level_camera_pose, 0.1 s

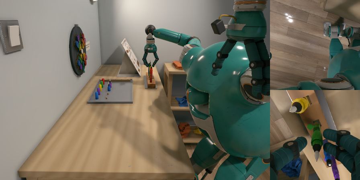R 111 309 1338, 3 100 0, -93 3 37, 23, tips 0 -20 145, 12 20 146, -12 20 146. L 238 132 433, 0 100 0, -25 0 97, 126, tips 0 75 145, 12 -74 147, -12 -74 147. Base. Camera 441, 0 35 94, 100 0 0
R528577585503600500407503537023t500500500i500500500m500500500 L559533358500600500475500597126t500500500i500500500m500500500 B500500500

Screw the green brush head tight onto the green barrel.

R528577585503600500406503534023m500501500
